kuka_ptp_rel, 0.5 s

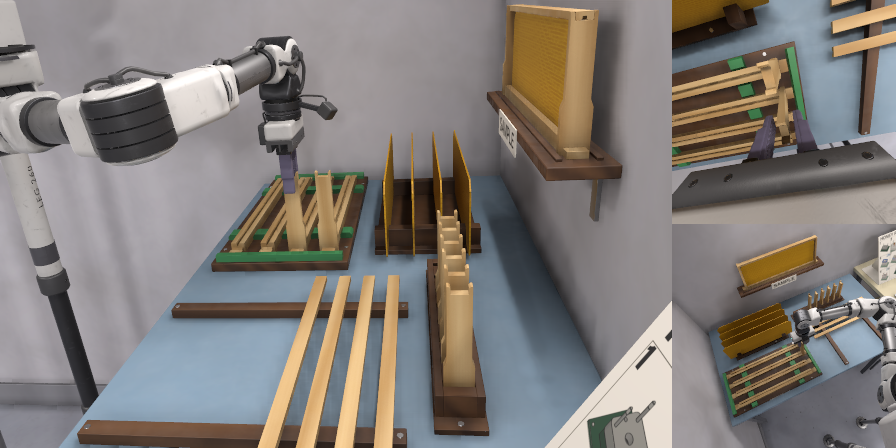R joints 38 93 -83 117 95 -95 79, 648 153 155, 1 0 -100, 0 -100 0, 25. Torso joints 645. Base. Camera 872 -815 458, -14 92 -36, 99 12 -7

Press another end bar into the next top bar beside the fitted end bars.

PTP_REL {A1 2.18, A2 2.44, A3 4.38, A4 -10.84, A5 2.45, A6 -4.42, A7 -11.76}
